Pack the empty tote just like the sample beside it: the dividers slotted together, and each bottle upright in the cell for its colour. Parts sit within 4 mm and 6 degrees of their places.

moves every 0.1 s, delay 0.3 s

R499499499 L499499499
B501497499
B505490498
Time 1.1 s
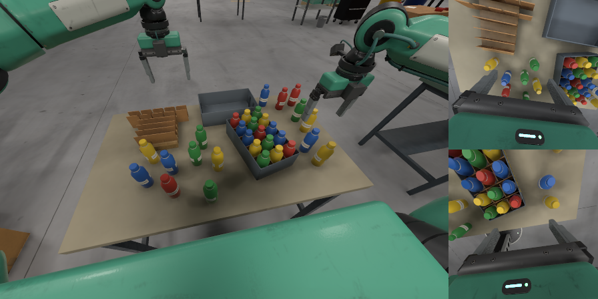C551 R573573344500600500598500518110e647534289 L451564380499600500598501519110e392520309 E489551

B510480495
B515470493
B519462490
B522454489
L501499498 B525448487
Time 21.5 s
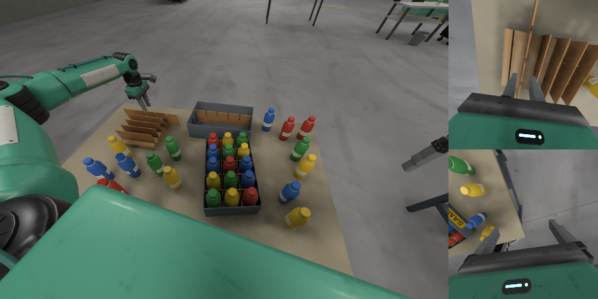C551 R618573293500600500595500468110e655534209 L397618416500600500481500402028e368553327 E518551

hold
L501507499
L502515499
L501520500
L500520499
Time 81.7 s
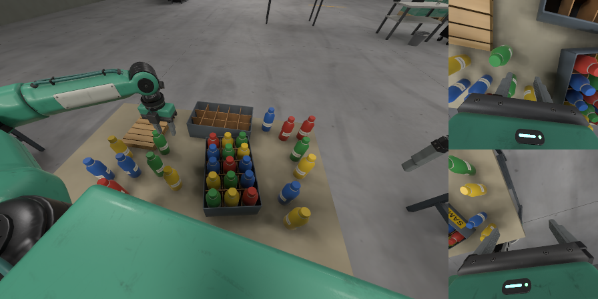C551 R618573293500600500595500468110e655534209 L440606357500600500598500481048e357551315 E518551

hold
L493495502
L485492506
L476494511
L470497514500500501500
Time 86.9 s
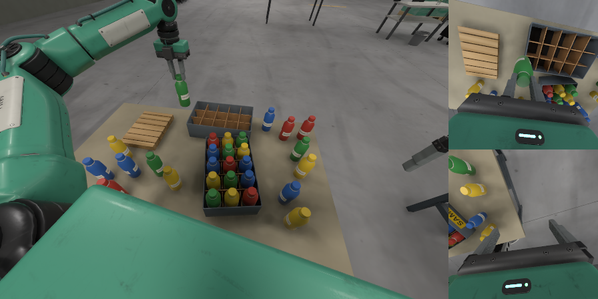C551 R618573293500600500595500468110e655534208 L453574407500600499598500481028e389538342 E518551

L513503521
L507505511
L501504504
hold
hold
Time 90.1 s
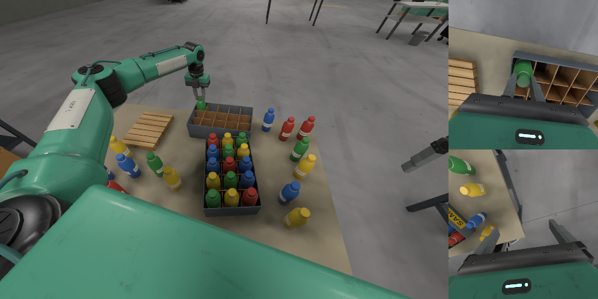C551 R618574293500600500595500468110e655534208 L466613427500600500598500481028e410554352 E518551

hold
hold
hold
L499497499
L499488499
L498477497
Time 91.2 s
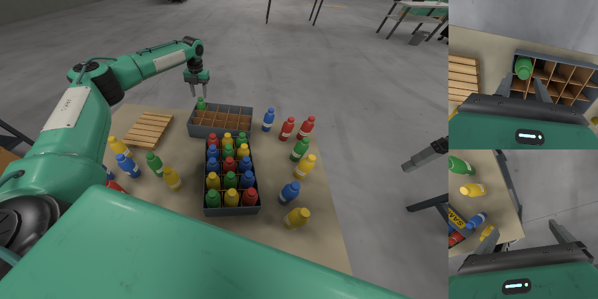C551 R618574293500600500595500468110e655534208 L465607425500600500598500482048e407551351 E518551

L478500450
L478500450e463499475
L478499449
L477499448
L477500449
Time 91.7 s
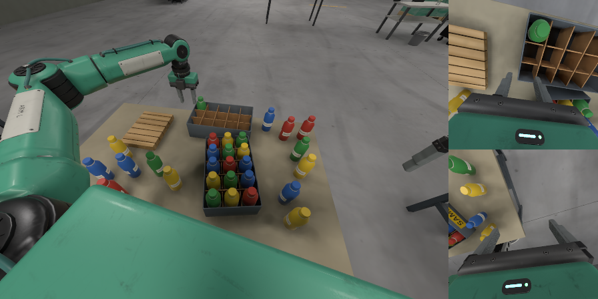C551 R618573293500600500595500468110e655534208 L455601401500600501598500482048e384549340 E518551

L478501450
L478500449
L478500449e472500465
L478500449
L479501450
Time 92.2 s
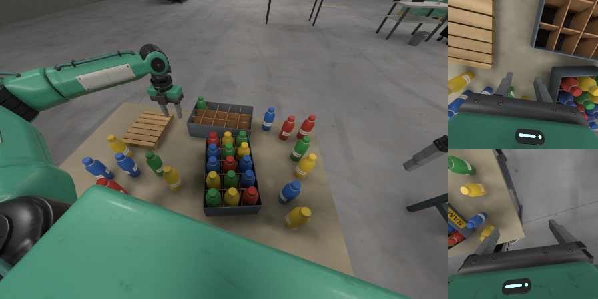C551 R618572293500600500595500468110e655534209 L443601374500600501598500482048e365550324 E518551

L479503451
L481504457
L485506464
L490508475
L494508486500501501500
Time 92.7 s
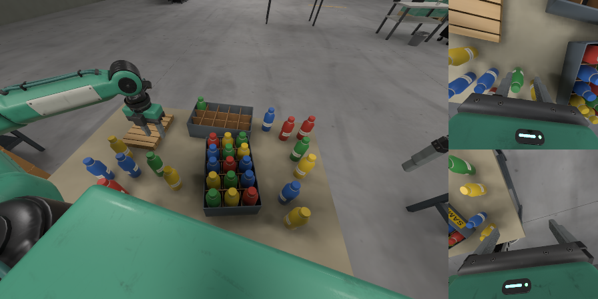C551 R618573293500600500595500468110e655534209 L432602348500600501598500482048e350552303 E518551

hold
L499501498
hold
hold
hold
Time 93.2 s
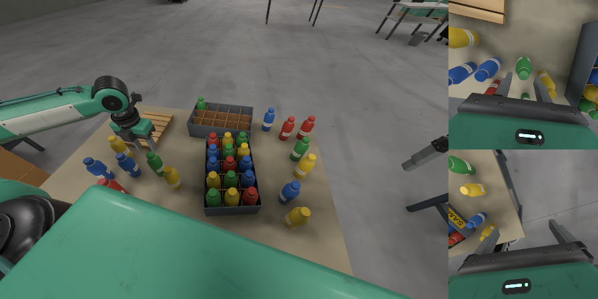C551 R618573293500600500595500468110e655534209 L427606337500600501598501481048e345554293 E518551

L501506496
L501513494499499499500
L500518496
L499518498500500500500
L500514498
L500509499
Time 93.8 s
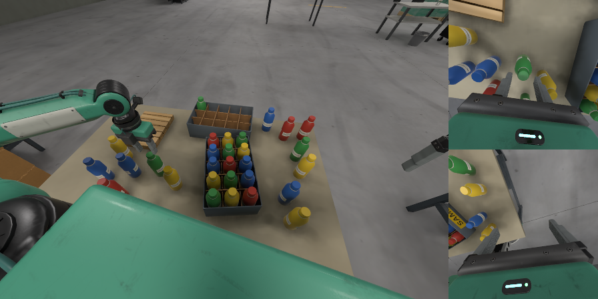C551 R618573293500600500595500468110e655534209 L427609336500600500598500482048e345554292 E518551

L500504499
hold
hold
L500500499500500500460
L500500499500500500460
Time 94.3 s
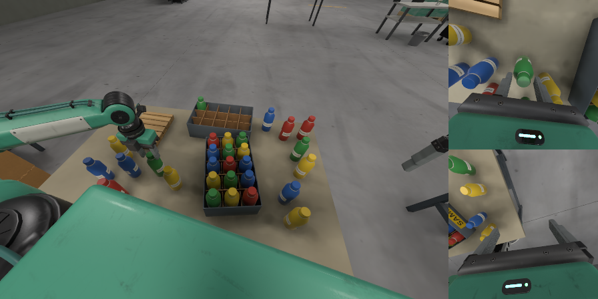C551 R618573293500600500595500468110e655534209 L427615336500600499598500482048e345555292 E518551

L500500499500500500460
L500499500500500500490
L499499499500500500490
L499499499501500500490
hold
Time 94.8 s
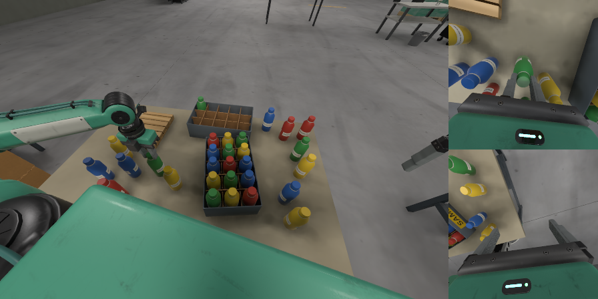C551 R618573293500600500595500468110e655534209 L427615336500600499598500482029e345555292 E518551

L500499499500500500500
hold
hold
hold
L500487499
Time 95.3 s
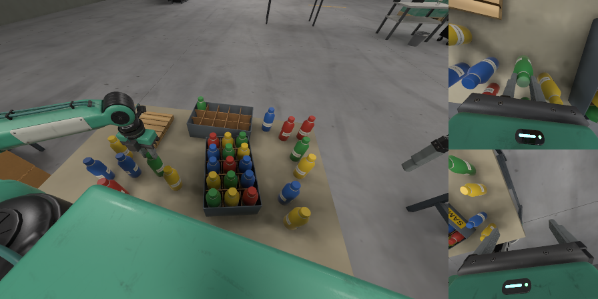C551 R618573293500600500595500468110e655534209 L427615336500600500598500482029e345555292 E518551

L501474500
L504460505
L508451510
L513450518
L518455525e517487535
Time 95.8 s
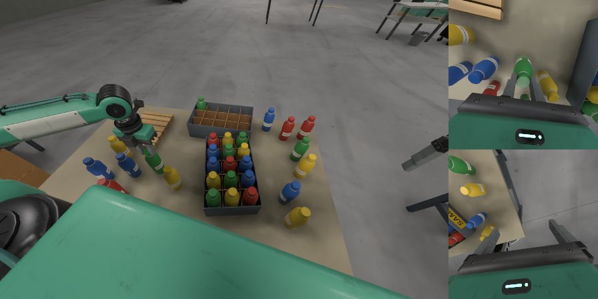C551 R618573293500600500595500468110e655534209 L427608336500600500598500482029e345554292 E518551

L523462532
L526468537
L528475539
L529479541501500499500
L530484542e532487536
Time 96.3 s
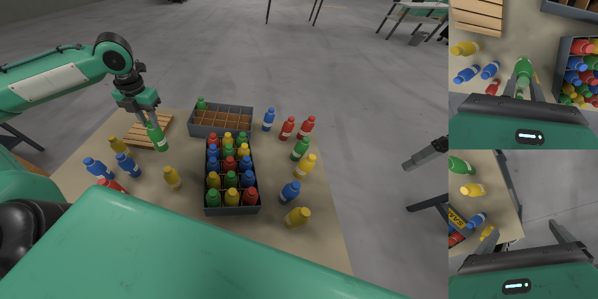C551 R618573293500600500595500468110e655534209 L436585349500600499598500482029e353549308 E518551

L530487543e534487534
L531490544e537488533
L531493545501501500500
L531495545
L531497544
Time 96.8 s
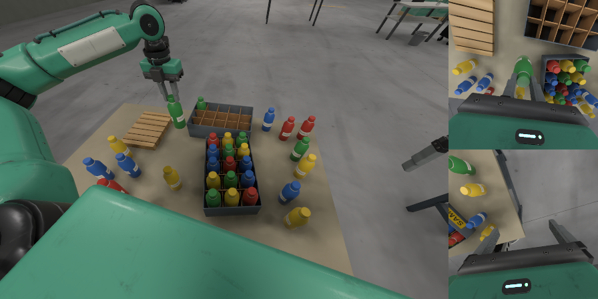C551 R618573293500600500595500468110e655534209 L452576372500600499598500482029e370542328 E518551

L530499544
L529500543e545495523
L526501539e541494518
L521502532
L514504522
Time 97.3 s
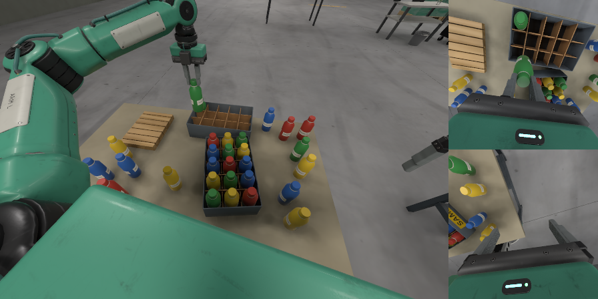C551 R618573293500600500595500468110e655534208 L469574396500600499598500481029e392538343 E518551

L508505513
L502502506
hold
L499499499
hold
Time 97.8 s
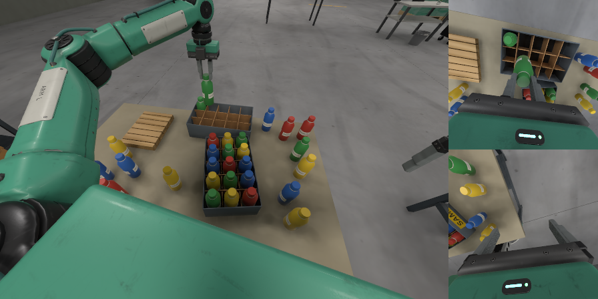C551 R618573293500600500595500468110e655534208 L479576409500600500598500481029e408537350 E518551

L499499499
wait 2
L498512498
L498526497
L498538498
L499541499
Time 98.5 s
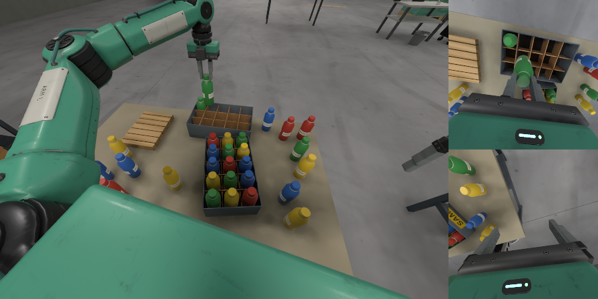C551 R618573293500600500595500468110e655534208 L478577410500600500598500481029e408537350 E518551

L500545499e500518502
L500545498e498517500
L499540498e500518501
L499532499e503516502
L499521500e504510502
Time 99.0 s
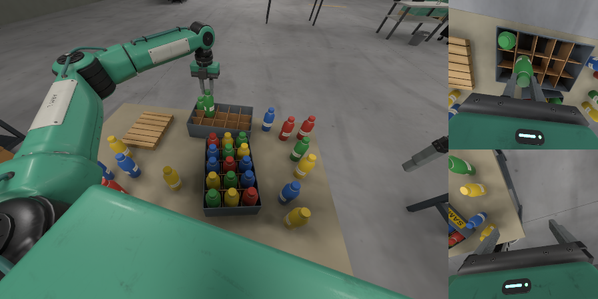C551 R618573293500600500595500468110e655534208 L478597409500600500598500481029e406547350 E518551

L499512499
hold
L499500499
hold
hold
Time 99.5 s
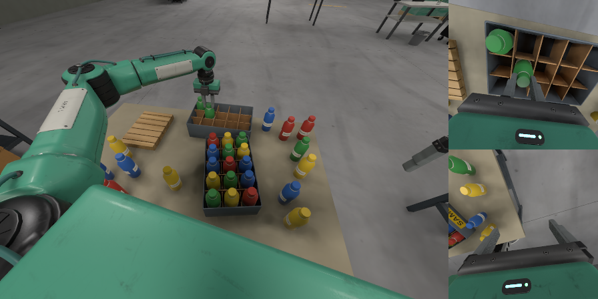C551 R618573293500600500595500468110e655534208 L478612409500600500598500481029e405553351 E518551

hold
L499501498
L499504498500500500520
hold
hold
hold
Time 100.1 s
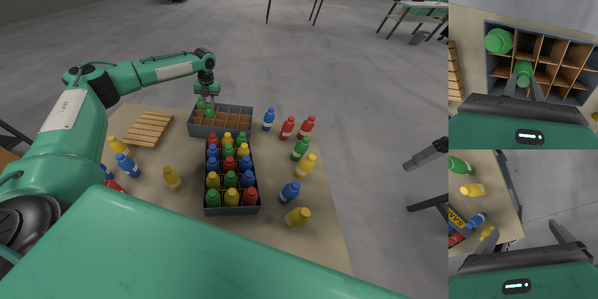C551 R618573293500600500595500468110e655534208 L478614409500600500598500481029e405553351 E518551

L499498499
L499488499
L497478497
L488471489
L478472479
L468482470e462492482
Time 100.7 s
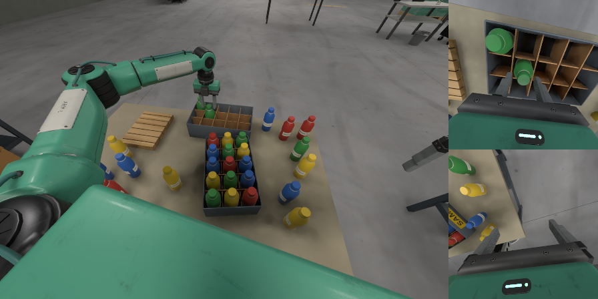C551 R618573293500600500595500468110e655534208 L478611409500600500598500481049e405553351 E518551

L462493465e459496479
L460499464e457499475
L460499463
L460499463
L460500463
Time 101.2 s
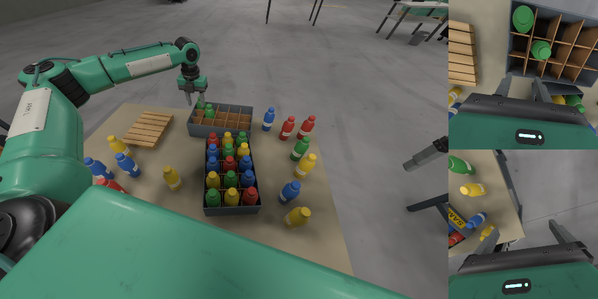C551 R618572293500600500595500468110e655534209 L464602396500600501598500481049e389549343 E518551

L460500463
L461500463
L460500463
L460500463
L460500462
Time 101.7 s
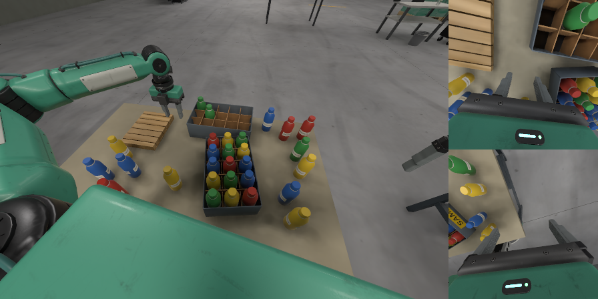C551 R618573293500600500595500468110e655534209 L443602376500600501598500481049e367550326 E518551

L461500462
L460499463
L461499464
L461501463
Re500499501 L463502465e485507446
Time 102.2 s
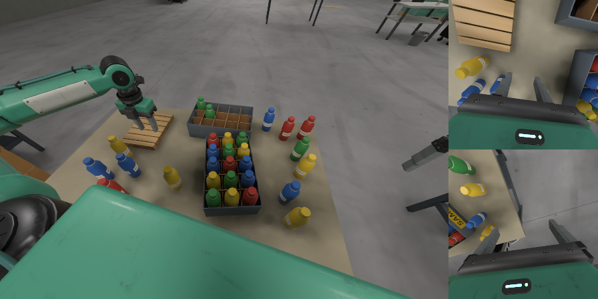C551 R618573293500600500595500468110e655534209 L422602357501600500598500481049e350553302 E518551

L467503469e490508452
L474505475
L482506483
L490506490
L495504495
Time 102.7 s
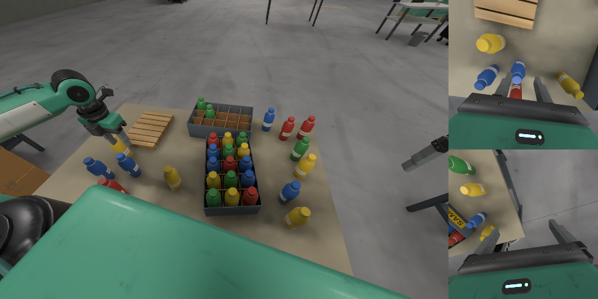C551 R618573294500600500595500468110e655534209 L402603340501600500598499481049e340556273 E518551

hold
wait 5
L501500499
hold
hold
hold
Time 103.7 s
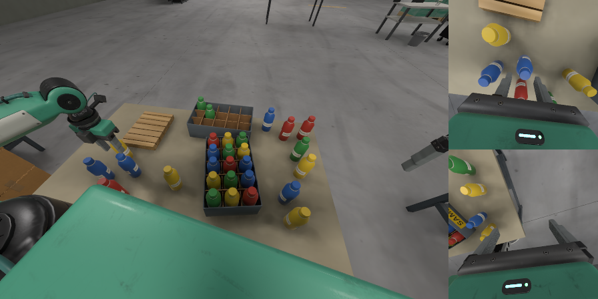C551 R618573294500600500595500468110e655534209 L398606336500600500598500481049e339557264 E518551

L502506497501500501500
L504513495
L503517496
L501518498
L500515499
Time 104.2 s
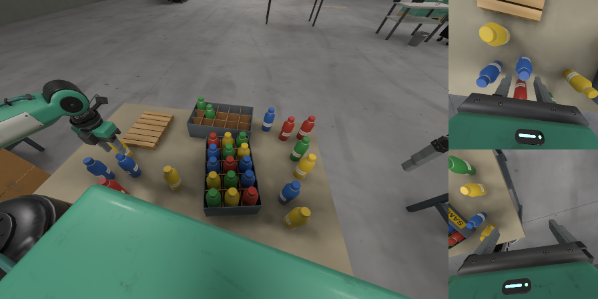C551 R618573294500600500595500468110e655534209 L399608335500600501598501481049e339557264 E518551

L499509499
L500504499
hold
hold
L500499499500500500460
